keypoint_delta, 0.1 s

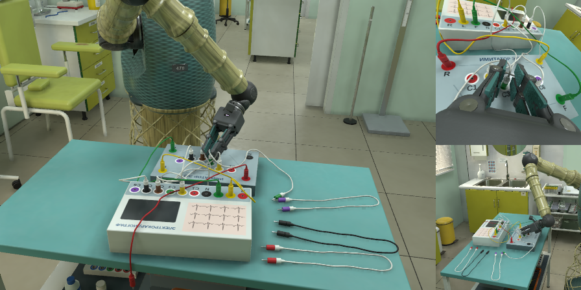R -8 576 1016, -44 53 -72, -85 1 53, 19. Camera 664, 1 48 88, 100 -2 0

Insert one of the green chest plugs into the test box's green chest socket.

R511486518505500498498500502
